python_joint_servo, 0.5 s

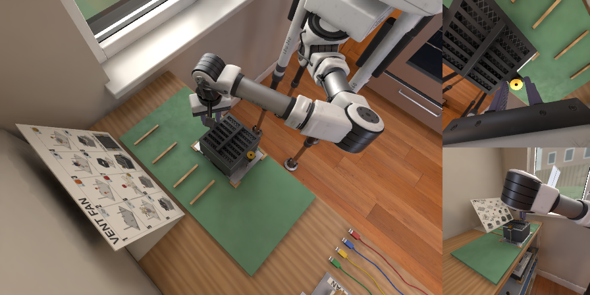R joints -50 106 77 117 69 94 50, 640 -90 953, 0 -1 -100, 86 -51 0, 34. Torso joints 551. Base. Camera 896 201 1625, -29 -27 -92, -71 70 2
arm.servo_j([-0.865, 1.848, 1.336, 2.050, 1.212, 1.634, 0.877])
arm.gripper.move(0.034)
torso.move(0.551)
base.move(0.000, 0.000, 0.000)

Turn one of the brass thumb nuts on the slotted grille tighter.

arm.servo_j([-0.894, 1.875, 1.297, 2.031, 1.172, 1.659, 0.843])
arm.gripper.move(0.037)
